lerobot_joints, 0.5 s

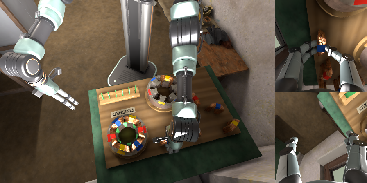R joints 52 -21 34 -13 -89 -72, 626 -19 180, 0 0 -100, 0 100 0, 126, tips 0 -75 146, 12 74 147, -12 74 147. L joints 40 24 37 18 -80 15, 572 482 91, 0 1 -100, -83 -56 0, 16, tips 0 17 145, 12 -16 147, -12 -16 147. Torso joints 781. Base. Camera 715 400 756, -41 -20 -89, -43 90 0
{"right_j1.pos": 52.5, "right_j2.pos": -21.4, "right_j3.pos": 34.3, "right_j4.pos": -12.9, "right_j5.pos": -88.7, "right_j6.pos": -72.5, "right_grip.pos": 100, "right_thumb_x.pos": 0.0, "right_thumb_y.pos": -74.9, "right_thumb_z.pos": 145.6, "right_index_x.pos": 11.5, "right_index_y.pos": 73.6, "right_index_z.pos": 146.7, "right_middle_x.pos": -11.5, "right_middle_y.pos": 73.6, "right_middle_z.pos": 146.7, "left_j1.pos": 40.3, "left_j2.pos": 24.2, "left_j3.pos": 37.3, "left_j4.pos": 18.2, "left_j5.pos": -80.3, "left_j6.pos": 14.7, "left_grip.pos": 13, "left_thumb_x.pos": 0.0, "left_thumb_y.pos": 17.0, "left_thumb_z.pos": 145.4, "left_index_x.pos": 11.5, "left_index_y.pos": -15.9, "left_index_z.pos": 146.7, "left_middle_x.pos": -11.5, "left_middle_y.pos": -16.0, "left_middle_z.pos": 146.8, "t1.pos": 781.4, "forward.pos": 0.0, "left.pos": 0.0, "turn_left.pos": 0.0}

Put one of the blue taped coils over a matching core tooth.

{"right_j1.pos": 52.2, "right_j2.pos": -21.4, "right_j3.pos": 34.9, "right_j4.pos": -13.0, "right_j5.pos": -89.0, "right_j6.pos": -72.6, "right_grip.pos": 100, "right_thumb_x.pos": 0.0, "right_thumb_y.pos": -74.9, "right_thumb_z.pos": 145.6, "right_index_x.pos": 11.5, "right_index_y.pos": 73.6, "right_index_z.pos": 146.8, "right_middle_x.pos": -11.5, "right_middle_y.pos": 73.6, "right_middle_z.pos": 146.8, "left_j1.pos": 34.3, "left_j2.pos": 27.0, "left_j3.pos": 55.1, "left_j4.pos": 21.7, "left_j5.pos": -91.8, "left_j6.pos": 23.3, "left_grip.pos": 1, "left_thumb_x.pos": 0.0, "left_thumb_y.pos": 6.1, "left_thumb_z.pos": 141.2, "left_index_x.pos": 11.5, "left_index_y.pos": -7.0, "left_index_z.pos": 143.7, "left_middle_x.pos": -11.5, "left_middle_y.pos": -8.6, "left_middle_z.pos": 144.2, "t1.pos": 781.4, "forward.pos": -0.1, "left.pos": -0.2, "turn_left.pos": 0.0}
